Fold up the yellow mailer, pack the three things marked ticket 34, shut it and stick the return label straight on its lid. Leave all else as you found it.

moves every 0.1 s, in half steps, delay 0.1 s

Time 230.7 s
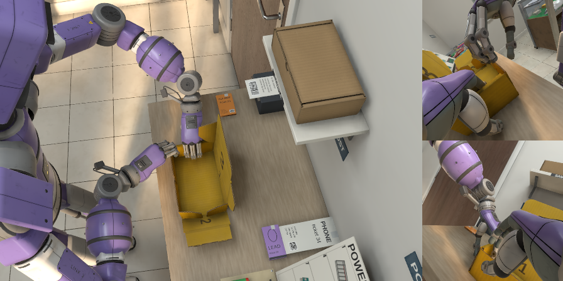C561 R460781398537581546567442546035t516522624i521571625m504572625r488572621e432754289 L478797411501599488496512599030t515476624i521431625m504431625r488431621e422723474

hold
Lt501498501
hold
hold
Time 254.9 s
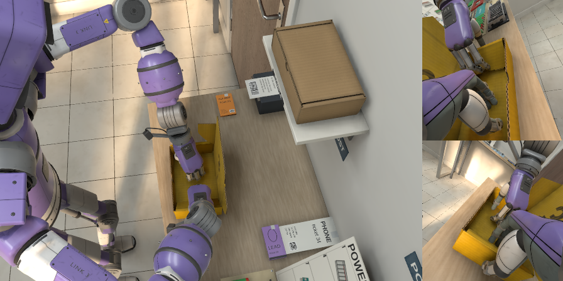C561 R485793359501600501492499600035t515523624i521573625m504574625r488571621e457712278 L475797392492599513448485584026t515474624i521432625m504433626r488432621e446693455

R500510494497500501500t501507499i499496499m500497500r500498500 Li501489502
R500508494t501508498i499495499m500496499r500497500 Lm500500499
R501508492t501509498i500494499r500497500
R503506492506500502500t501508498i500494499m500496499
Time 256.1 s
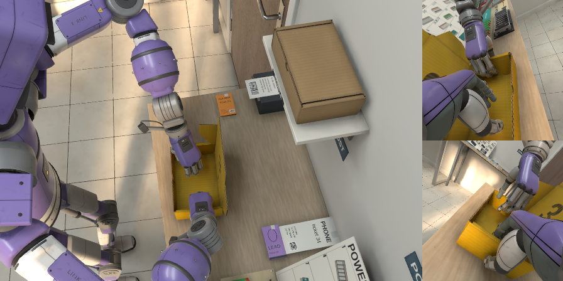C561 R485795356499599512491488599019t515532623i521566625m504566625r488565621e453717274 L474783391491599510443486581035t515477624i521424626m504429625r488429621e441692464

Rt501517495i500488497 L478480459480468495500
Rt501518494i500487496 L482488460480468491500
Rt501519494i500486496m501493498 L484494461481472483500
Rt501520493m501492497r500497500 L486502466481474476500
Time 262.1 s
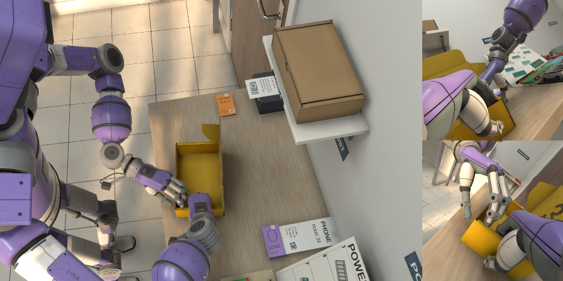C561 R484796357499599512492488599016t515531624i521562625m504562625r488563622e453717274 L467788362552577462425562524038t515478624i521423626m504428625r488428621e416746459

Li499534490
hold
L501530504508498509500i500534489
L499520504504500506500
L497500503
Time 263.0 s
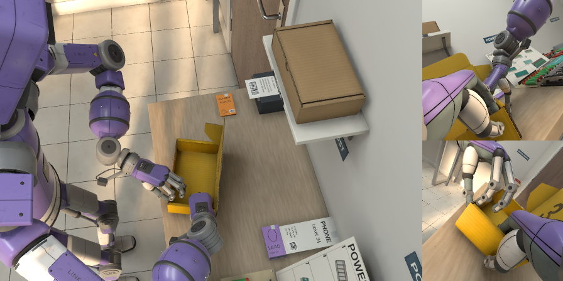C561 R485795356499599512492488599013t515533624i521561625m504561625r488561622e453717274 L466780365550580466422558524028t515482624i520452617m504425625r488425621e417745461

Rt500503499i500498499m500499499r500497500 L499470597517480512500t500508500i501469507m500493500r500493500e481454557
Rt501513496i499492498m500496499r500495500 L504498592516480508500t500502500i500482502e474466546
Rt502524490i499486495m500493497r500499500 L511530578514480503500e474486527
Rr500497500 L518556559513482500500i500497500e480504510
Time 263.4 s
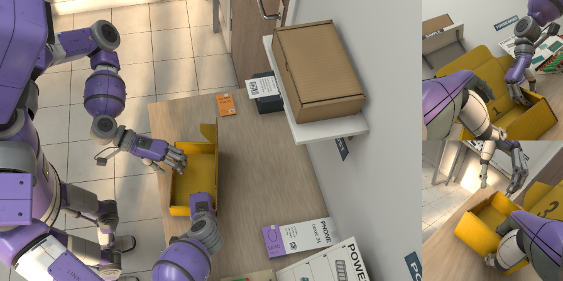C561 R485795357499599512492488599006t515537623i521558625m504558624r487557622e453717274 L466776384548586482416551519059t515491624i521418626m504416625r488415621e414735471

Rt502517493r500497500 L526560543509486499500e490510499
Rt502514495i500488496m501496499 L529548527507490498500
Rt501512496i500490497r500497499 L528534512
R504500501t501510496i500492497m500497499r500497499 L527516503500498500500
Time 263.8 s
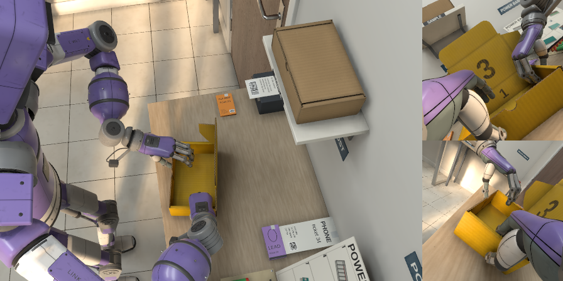C561 R485795356499599512492488599005t516538623i521558625m504557624r487555622e453717274 L471787393550587492415550514060t515491624i521416626m504416625r488415621e411737472

R514500503500498500500t500507498i499494498m500499500 L523506501500498500500
R530502506500494500500t499504499i499496498m500501500r500499500 L527502503500496500500
R551502511499490502500t499503499i499497499r500501500 L540502505500492500500
R571502516499488502500t499502499i500497499m500501500 L558500509500488500500e527498484
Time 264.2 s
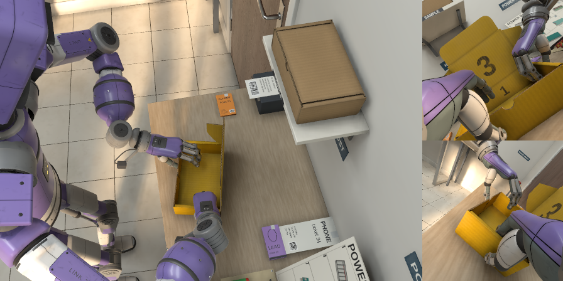C561 R489795357499599512489488599006t516537624i521558625m504557624r487554622e454718276 L477788393550587493414550512061t515491624i521416626m504416625r488415621e413737471

R588502520500486500500r500499500 L573500510500486500500e535496478
R592500521500486500500t500504499i500495498m500499500 L576500511500484500500e536498476
R583500518498486499500t500507498i500494498r501498499 L566502510500486500500t501498500e529500476
R569502515498490499500t500509498i500494498m500498500r500500499 L552500507500488500500
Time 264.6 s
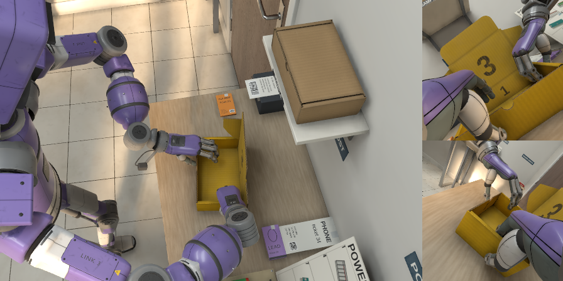C561 R507795361497599512480488597007t515536623i521558625m504557624r487553622e461722290 L491788396550587498413550504061t515491624i521416626m504416625r488415621e419737467

R547500510501492498500i500494498r500499500 L539498505
R526502505t500508498i500493498r500499500 L520502503500496500500
Rt499506498i500495498r500499500 L508500501t500499500
R504502499t499503499i500496499m500500499
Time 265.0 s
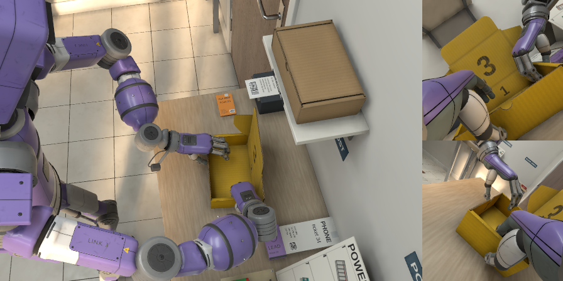C561 R515795363497599512475488596006t516537624i521558625m504556625r487553622e466723305 L498788397550587500413550500060t515491624i521416626m504416625r488415621e423737464

Rt499501499i500497499m500501500
Rt499500500
Ri500498500 L496498501t500503500i500497500m500497500r500497500
R498500499497502501500t500501500i499500500m500499500 L485490501
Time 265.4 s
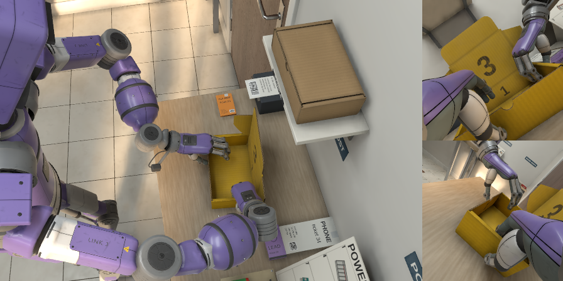C561 R515795363498599512475488596008t515535624i521558625m504557624r487553621e466723306 L498788397550586501414550499060t515491624i521416626m504416625r488415621e423737463

R496500499497504501500t501500500i500502500m500501500r500502500 L477478511501506504500
Rt500499500i500503500m500502500r500503500 L474462531501516511500
R496500499500504500500t500501500i501500500m500501500r500501500 L479456561499516516500t500503500i500497500m500497500r500497500e473428573
R498500499500504500500t500499500i500500499m500501500 L489468589498506525500e465420572
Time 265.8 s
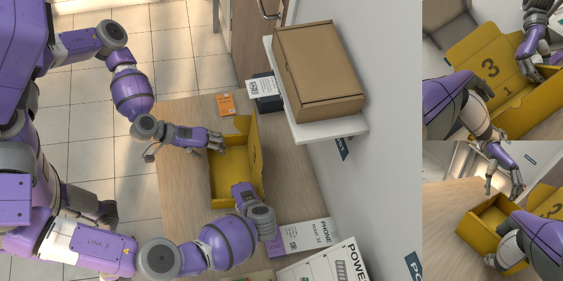C561 R515795363497599511477489597010t516534624i521561625m504558624r487555621e466723304 L493782401546589498411546505065t515493624i521413626m504413625r488413621e421733469

R496494499498506499500t500496500i500504500m500505500r500504500 L497484607496496530500e462426563
R492478497498510499500t500489500i500512500m500511500r500516500 L504494613496488530500e462436550
R484456492498514499500t500484500i500516500m500516500r500520500 L504502613496482530500e466444539
R477422486498520499500i500511500m500513501 L505502614496480530500e471448530
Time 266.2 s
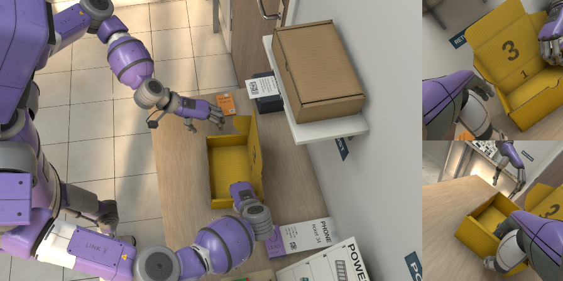C561 R514792363498600510483490598024t516528624i521568625m504566624r487564622e465721300 L492779422528596497404528500070t515496624i521410626m504410625r487410621e413718482

R472422465500524494500t500499500i500499500m500501501r500502500 L505504614496480530500e475454525
R470454428505524485500t500498500i500501500m500502500r500503500 L506506608495482528500e481462519
R471490399512520479500t500493500i500506500m500507500r500508500 L504502586497486522500
R476506384513518473500t499486500i500514500m500514500r500514500 L503500560499490516500
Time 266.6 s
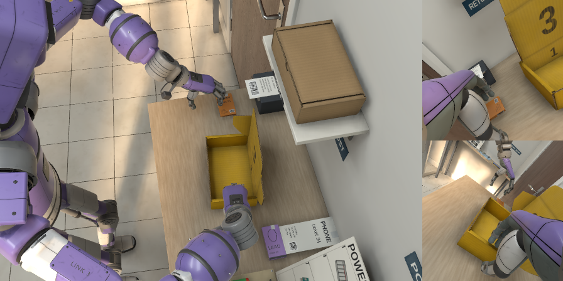C561 R509780352508599511498489599039t516520624i521574625m504574625r487574622e459712280 L492780445509600495401508487070t515496624i521410626m504410625r488410621e408709487

R488512388512516470500t500483500i500517500m500517500r500516500 L501502534499494510500
R511514400509512467500t500482500i500517500m500517500r500517500 L501500515
R542510432502504465500t500482500i500516500m500517500r500516500
R580502477493494466500m500512500r500512500
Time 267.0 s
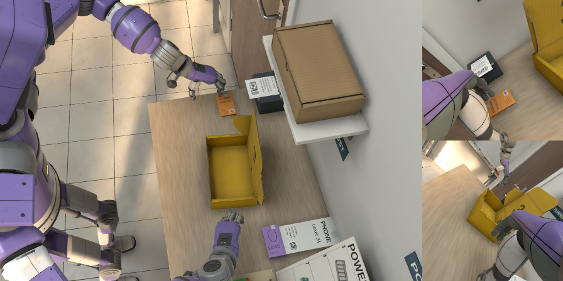C561 R509782331530594517504481598080t515500625i522595626m504594625r487595622e442712261 L492780451503600494401502483070t515496624i521410626m504410625r488410621e406706488

R602496510487486470500i499505499
R613494528484484471500
R610494529484484471500i500501500
R603494527484486471500
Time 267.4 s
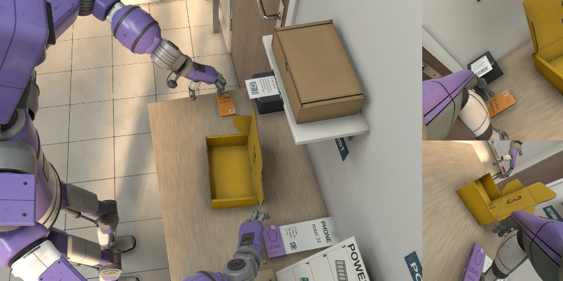C561 R531781333549586513492490599096t515491624i521602625m504603625r487604622e449716269 L492780451503600495401502483070t515496624i521410626m504410625r488410621e406706488

R585496523487488476500
R562498517491492484500
R537498510492496491500
hold
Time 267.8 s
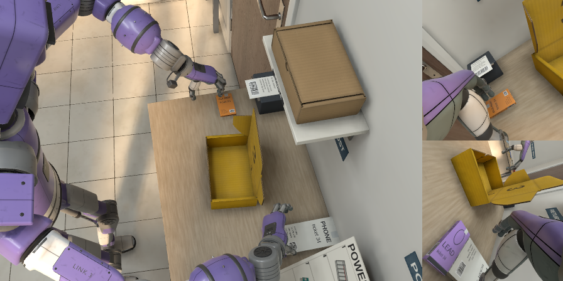C561 R547780337559580511483499599096t515491624i521603625m504603625r487604622e459719284 L492780451503600495401502483070t515496624i521410626m504410625r488410621e406706488

R502500501499500497500
hold
R500500500
hold
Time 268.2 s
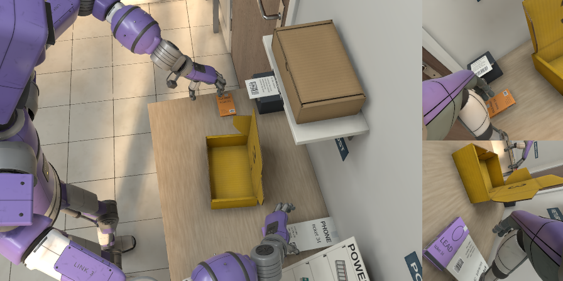C561 R548780337561579510483500598096t515491624i521603625m504603625r487604622e460719285 L492780451503600495401502483070t515496624i521410626m504410625r488410621e406706488

hold
R497500501
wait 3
B504499501
B516499501
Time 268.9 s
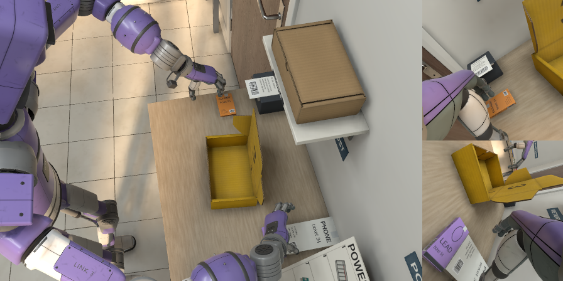C561 R548780337561579510483500599096t515491624i521603625m504603625r487604622e459719285 L492780451503600495401502483070t515496624i521410626m504410625r488410621e406706488

B530500500
B540500500
R509506503 B538500500
B527500501
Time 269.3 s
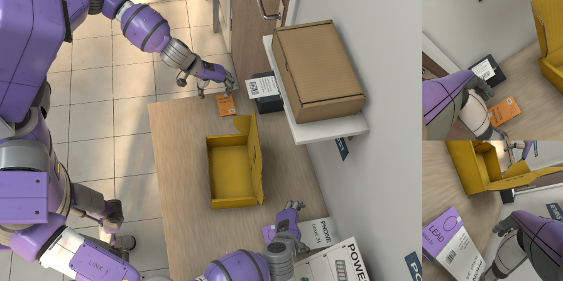C561 R557780339561579510483500598096t515491624i521603625m504603625r487604622e469719287 L502780453503600495401502483070t515496624i521410626m504410625r488410621e416706489

hold
hold
hold
hold
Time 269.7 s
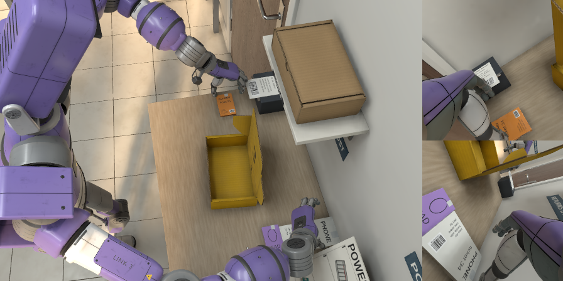C561 R565780340561579510482500598096t515491624i521603625m504603625r487604622e477719288 L509780454503600495401502483070t515496624i521410626m504410625r488410621e423706491

hold
hold
hold
hold
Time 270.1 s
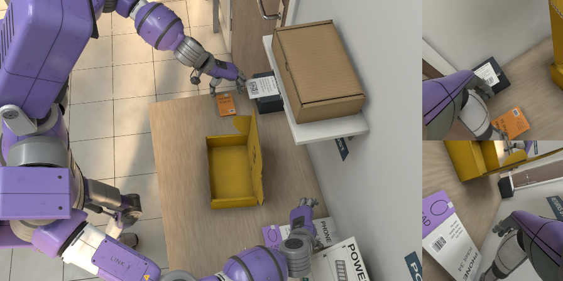C561 R564780340561579510483500598096t515491624i521603625m504603625r487604622e476719288 L508780454503600495401502483070t515496624i521410626m504410625r488410621e422706491

hold
hold
R500510500
R501522498
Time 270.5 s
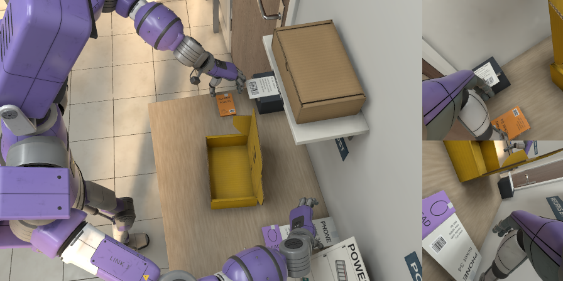C561 R564780340561579510482500598096t515491624i521603625m504603625r487604622e476719288 L508780454503600495401502483070t515496624i521410626m504410625r488410621e423706491

R501544496
R504560495
R503566497
R503558497500502500500
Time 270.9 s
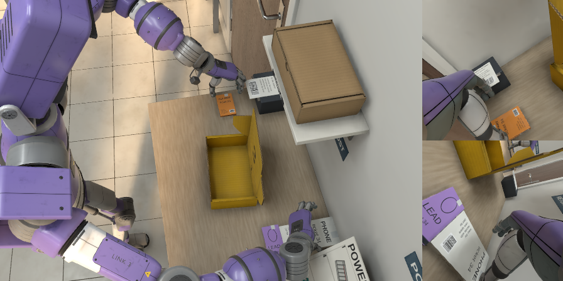C561 R565788340561579511482500598096t515491624i521603625m504603625r487604622e476724292 L508780454503600495401502483070t515496624i521410626m504410625r488410621e423706491

R501542498
R500530500
R500516500500500500500
R500506500
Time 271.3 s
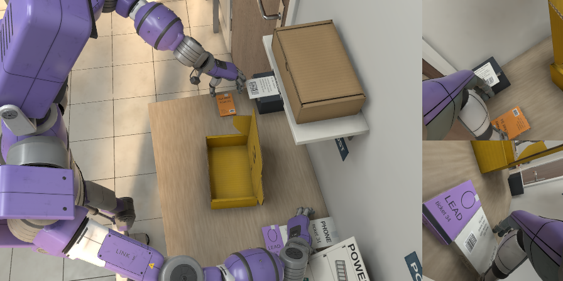C561 R565797339561579510483500599096t515491624i521603625m504603625r487604622e477729298 L508780454503600495401502483070t515496624i521410626m504410625r488410621e423706491

hold
Rt500504501i500498501m500498500r500498500
Rt500510500i500492500m500492500r500493500
Rt500513500i500489500m500488500r500489500
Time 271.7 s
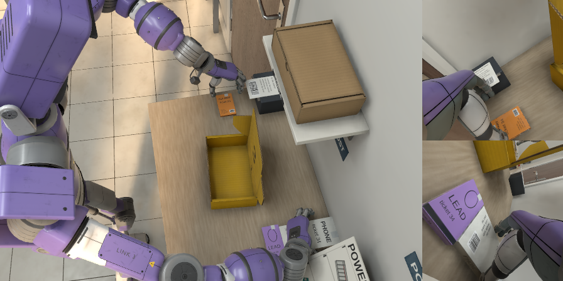C561 R565798339561579510483500599095t515493624i521602626m504602625r487603622e477729299 L508780454503600495401502483070t515496624i521410626m504410625r488410621e423706491

Rt500510500i500490500m500488500r500489500
Rt500496500i500490500m500488500r500489500
Rt500505501i500498501m500501500r500497500
Rt500515501i500497501m500501500
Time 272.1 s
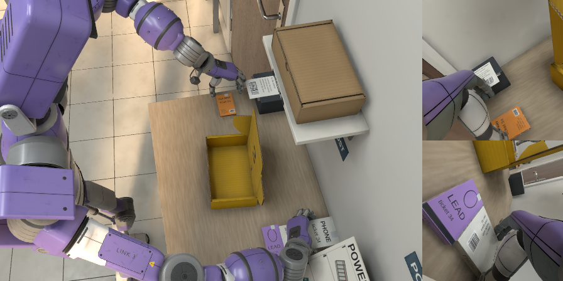C561 R565798339561579511483500599079t515497624i521591626m504590626r487588622e477729299 L508780454503600495401502483070t515496624i521410626m504410625r488410621e423706491

Rt500525500i500496501m500502500
Rt501521500i500492501m500497500
Rt501517500i500489501m500494500
hold
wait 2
